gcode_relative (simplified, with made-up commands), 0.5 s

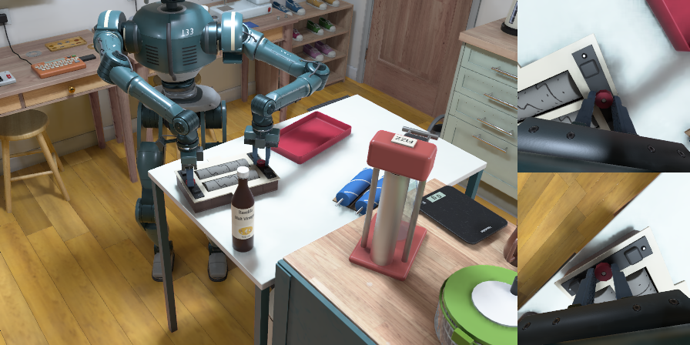R 510 89 70, -1 0 -100, -99 -12 0, 27. L 401 316 71, -1 -1 -100, 17 99 -1, 28. Base. Camera 1941 279 1099, -82 2 -57, 1 100 2

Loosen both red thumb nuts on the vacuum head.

T1 G91 G1 X-0.5 Y-0.1 Z-0.5 A-0.1 B-0.4 C53.6 S0.0
T2 G91 G1 X-0.2 Y-0.7 Z-0.3 A0.4 B0.0 C53.6 S0.3
